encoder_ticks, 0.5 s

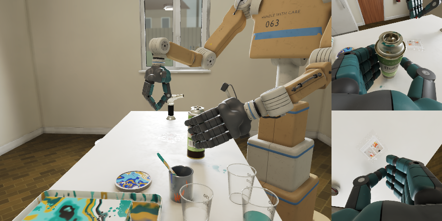R joints 31 21 75 19 -101 28, 584 -345 158, 6 -2 -100, 91 -42 7, 0, tips 0 -12 180, 43 8 182, 14 8 182, -14 8 182, -43 8 182. L joints 33 2 45 71 -58 0, 642 -20 117, 33 -82 -47, -93 -37 0, 59, tips 0 52 180, 43 -32 183, 14 -33 183, -14 -32 183, -43 -32 183. Torso joints 643. Camera 1227 492 365, -62 -75 -22, -77 64 -1
2396,2284,2905,2267,895,2370,0,0,-12,180,43,8,182,14,8,182,-14,8,182,-43,8,182,2418,2073,2563,2851,1383,2043,59,0,52,180,43,-32,183,14,-33,183,-14,-32,183,-43,-32,183,643

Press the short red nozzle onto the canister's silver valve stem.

2472,2178,2906,2179,826,2419,0,0,-8,178,43,7,182,14,7,182,-14,7,182,-43,7,182,2449,2068,2492,2875,1406,2001,44,0,36,178,43,-25,181,14,-25,181,-14,-25,181,-43,-25,181,644
